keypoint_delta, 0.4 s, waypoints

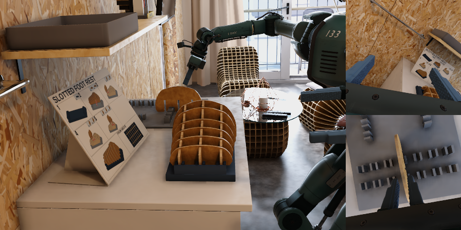R 35 403 1741, -42 91 5, 12 0 99, 18. L 245 248 738, -98 7 16, 13 -35 93, 110. Base. Camera 546, -2 30 95, 100 5 0

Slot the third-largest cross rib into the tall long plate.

R488530500498501503499500503 B500500500
